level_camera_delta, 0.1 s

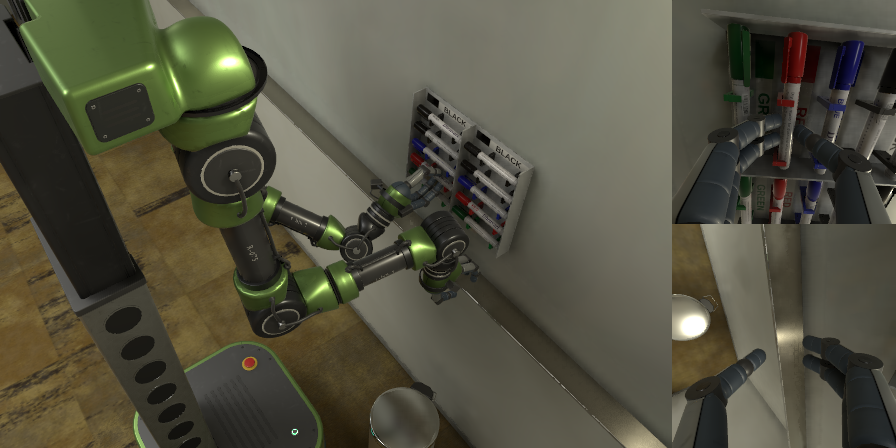R 254 1086 780, 51 79 35, 65 -62 45, 40, tips 0 -29 146, 12 28 147, -12 28 146. L 206 946 969, 82 0 58, 0 -100 0, 11, tips 0 18 145, 12 -10 146, -12 -10 146. Base. Camera 1153, -1 75 66, 100 2 0

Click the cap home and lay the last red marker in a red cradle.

R500500500500500500501t500500500i500501500m500500500 L500501500500500500504t500503500i500497500m500497500 B500500500
